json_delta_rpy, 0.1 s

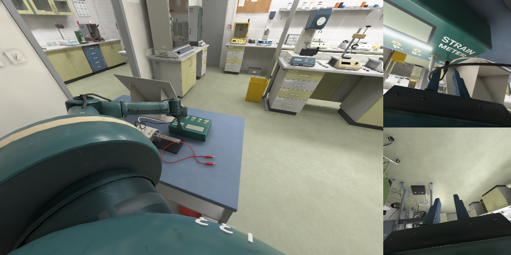R 464 -415 289, 46 -42 -78, 67 75 0, 32. L 479 574 105, 53 54 -66, -71 71 1, 28. Base. Head 46 40. Camera 89 62 536, 53 55 -64, 72 -69 0

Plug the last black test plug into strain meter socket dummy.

{"left": {"position": {"x": -5.5, "y": -7.8, "z": 5.4}, "rotation": {"roll": -3.1, "pitch": 0.2, "yaw": 2.0}}}
